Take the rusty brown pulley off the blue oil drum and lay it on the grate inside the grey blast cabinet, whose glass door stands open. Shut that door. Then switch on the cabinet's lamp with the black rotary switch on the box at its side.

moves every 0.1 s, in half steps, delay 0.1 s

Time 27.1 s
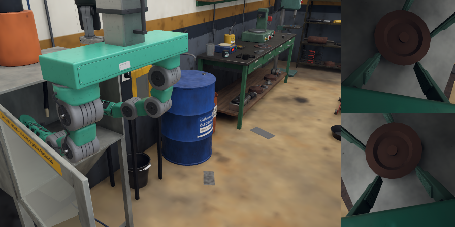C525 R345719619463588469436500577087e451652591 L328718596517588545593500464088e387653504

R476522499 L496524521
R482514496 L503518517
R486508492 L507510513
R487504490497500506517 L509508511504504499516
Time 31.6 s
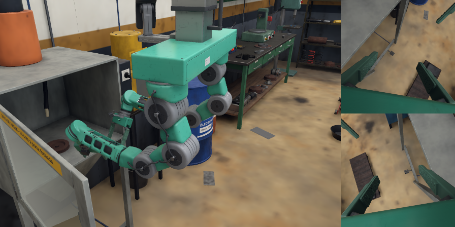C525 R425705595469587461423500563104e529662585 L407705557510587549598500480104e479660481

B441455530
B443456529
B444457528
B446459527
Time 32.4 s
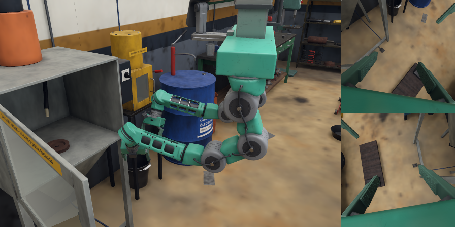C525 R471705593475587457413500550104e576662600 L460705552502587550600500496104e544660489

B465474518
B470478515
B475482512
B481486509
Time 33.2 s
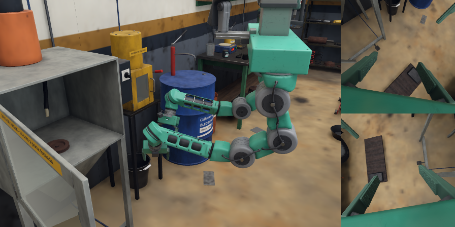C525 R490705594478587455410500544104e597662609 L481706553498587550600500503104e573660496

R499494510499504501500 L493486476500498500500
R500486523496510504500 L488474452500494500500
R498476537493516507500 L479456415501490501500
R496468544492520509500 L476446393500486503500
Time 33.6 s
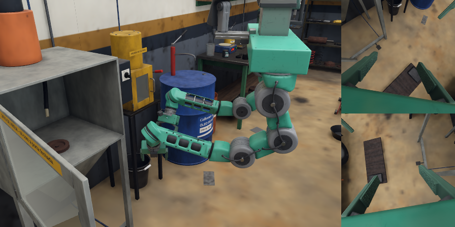C525 R489704596474585455412499548104e597662609 L479702547497587550600500505104e572660495

R498462551492522509500 L477440377501484504500
R501462551493524510500 L481440376500484503500
R501462551493524510500 L486442374500484503500
R502462549493522510500 L486442374500484506500
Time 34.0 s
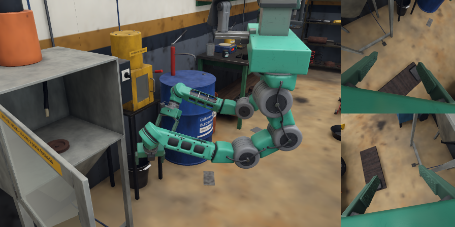C525 R489697606462581455421497561104e602662610 L475690523490586550599503516104e574657491

R499458550493522510500 L488446371499482507500
R502460549493522510500 L490446373499482507500
R502458549493522510500 L493446370502480507500
R503458548494520509500 L491448371502480507500
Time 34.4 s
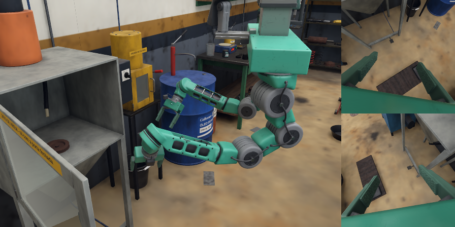C525 R489688616450576458431495573104e606663610 L473679498480585548596507528104e574654487

R504456551494520509500 L494448369503478508500
R504456551494522509500 L494448369503476508500
R504456551494522509500 L497450369504476510500
R503458548496520510500 L498452370504476510500
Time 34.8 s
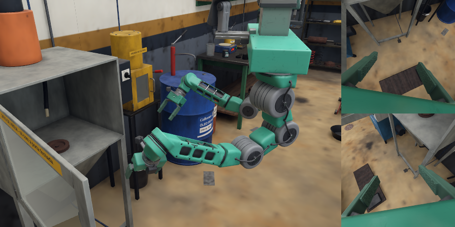C525 R490681625441571462441495581104e609662610 L472670475469583547591511540104e572651482

R503456548496520510500 L501450370506474511500
R503456548497520509500 L505450368506474511500
R503458548496520507500 L510450370507474513500
R502458549496520507500 L511450371507476513500
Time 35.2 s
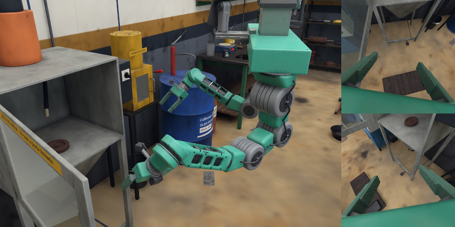C525 R491671636431566470455494589104e611662610 L472659446454577543580516558104e570647474

R502456549494520509500 L515448372509476514500
R504456551494520509500 L519446371510474515500
R504456551496518507500 L522442371510474515500
R501456551496518507500 L525442374512476517500
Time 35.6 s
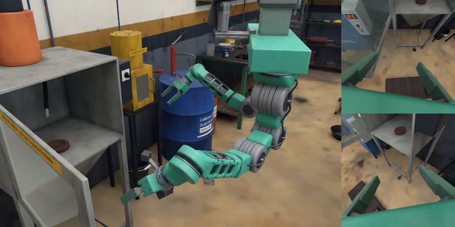C525 R491663646424561477468495595104e611661610 L475649420440569539568518571104e569642464

R499456550496518507500 L522438377513476518500
R501458551496518507500 L522438377517476520500
R504458551496518507500 L510430378522478524500
R504456551496518510500 L491428380526478528500
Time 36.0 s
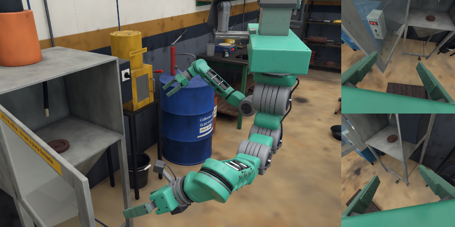C525 R491654656419557485480497598104e610660612 L480636396426557535553518583104e569636452

R504456551496518510500 L452428397534482531500
R503456548496516507500 L418436421540486531500
R502464541497514506500 L407452449536490526500
R502474530497510506500 L420470473526492519500
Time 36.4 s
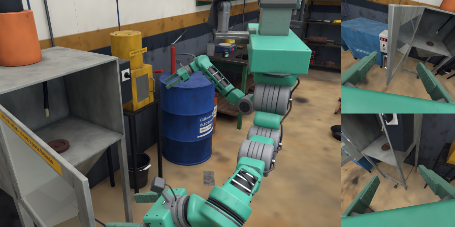C525 R492645665415552493491499600104e608659614 L470623377413532538542506591104e566627437

R504488518 L452488492516496510500
hold
hold
hold
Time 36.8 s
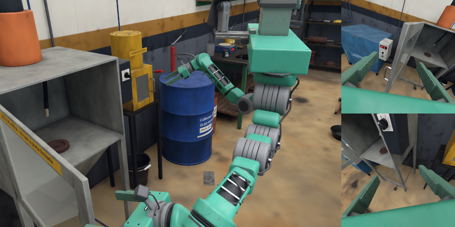C525 R493643669413550495494500600104e607658615 L462620374411523538539500592104e562623432

hold
hold
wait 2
L501502501
hold
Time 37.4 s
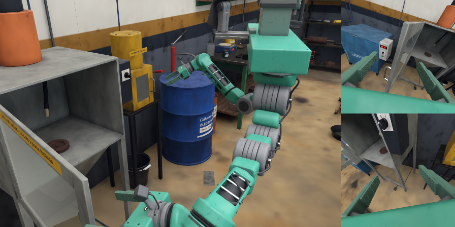C525 R493643668413550495494500600104e607658615 L462620375411524538539500592104e562623433

hold
hold
L485500510
L469500523
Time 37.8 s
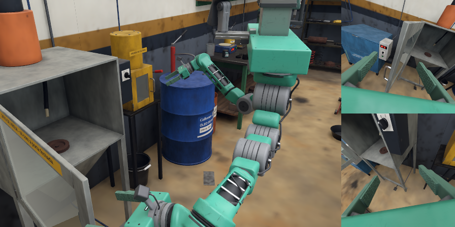C525 R493643668413550495494500600104e607658615 L462620375411524538539500592104e562623433

L450500537
L440500545
L440502550
L448502550
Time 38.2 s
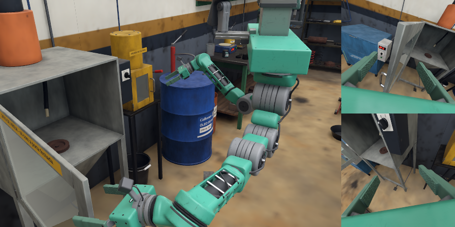C525 R493643668413550495494500600104e607658615 L452620382411524538539500592104e558625436

L477500547500502500500
L503500542500504500500
R500500500 L525500535499504499500
L532502534499504499500
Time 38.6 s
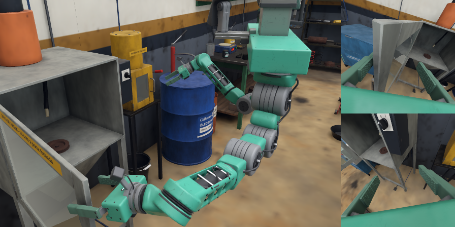C525 R493643668413550495494500600104e607658615 L448621391411524539540500591104e557628441

L539500538499506499500
L547500546500510497500
L563500561499514496500
L575500575497516494500
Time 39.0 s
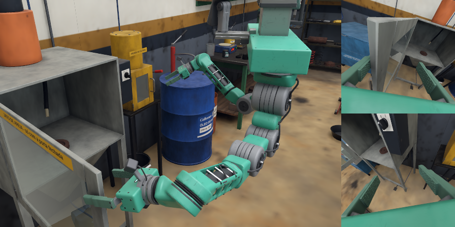C525 R493643668413550495494500600104e607658615 L457621399413526543545500590104e561633446

L583502589497518494500
L583502595497518494500
L581500601497520494500
L578500604497520494500
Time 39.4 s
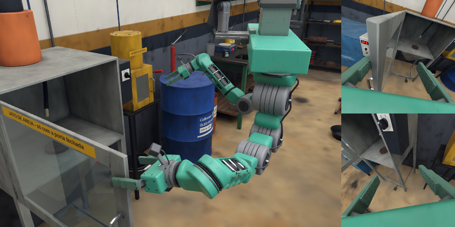C525 R493643669413550495494500600104e607658615 L472621416419530551554500584104e569639456

Re500498500 L575500606497520494500e535528556
L571500611496520493500
L565500611496520496500
L560500614496518496500
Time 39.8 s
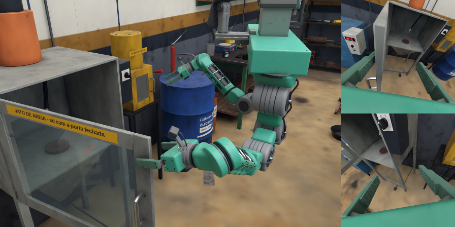C525 R493643669413550495494500600104e607658615 L487621437427534559563500577104e577645468

L555502615497518494500
L551502620497518494500
L546502620497518497500
L540500622497516497500
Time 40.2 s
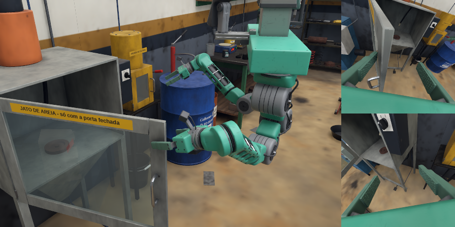C525 R492643668413550495494500600104e607658615 L497621460435538566571500570104e585647481

L536500624497514497500
L531500625497514497500
L526502626500514497500
L520502626500514497500
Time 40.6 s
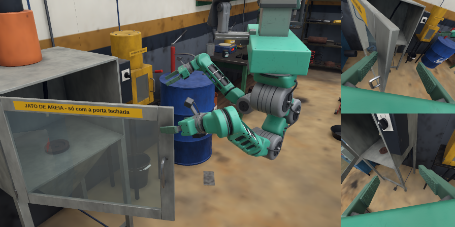C525 R493643669413550495494500600104e607658615 L504621484441540570577501564104e594650493

L516502624499512499500
L510500624499512499500
L505500624499510499500
L500500626499510499500
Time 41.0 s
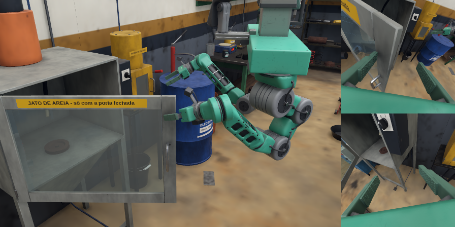C525 R493643669413550495494500600104e607658615 L507621508447542574582500558104e604653498

L496500627499508499500
L492500626500508500500
L486500623500508500500
L480500623
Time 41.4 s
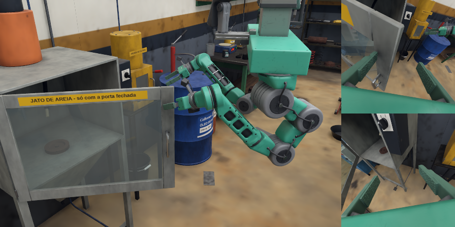C525 R493643669413550495494500600104e607658615 L506621532451543576584500554104e607656493

L475500623500506500500
L471500622
L465500622501506501500
L462500619
